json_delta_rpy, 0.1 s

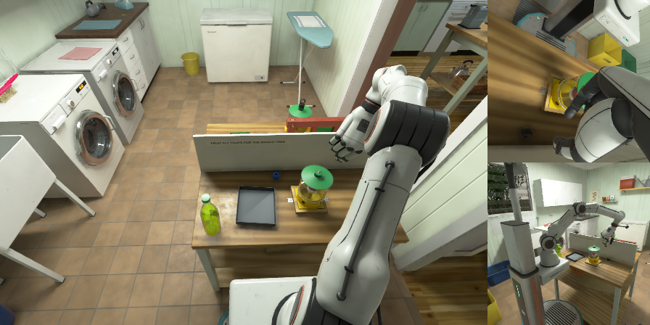R 623 -259 206, 37 11 -92, -85 45 -28, 22, tips 21 36 177, 22 97 178, 9 62 105, -14 57 94, -30 55 84. Base. Camera 21 152 827, 67 -2 -74, -4 -100 0

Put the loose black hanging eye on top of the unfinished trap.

{"arm": {"position": {"x": 2.2, "y": -2.1, "z": -6.2}, "rotation": {"roll": 1.8, "pitch": 0.1, "yaw": -3.2}}}
